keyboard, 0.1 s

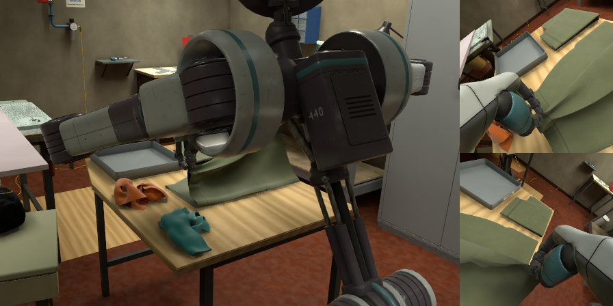R 187 437 1749, 11 98 -18, -56 21 80, 0, tips 23 54 151, 30 71 155, 7 65 152. L -128 526 1470, 12 98 -16, 55 -20 -81, 0, tips 24 -52 151, 31 -70 155, 6 -65 152. Base. Camera 1372, 1 31 95, 100 -3 0

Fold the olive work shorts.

R> a8 f8 w11 L> a4 f4 w6
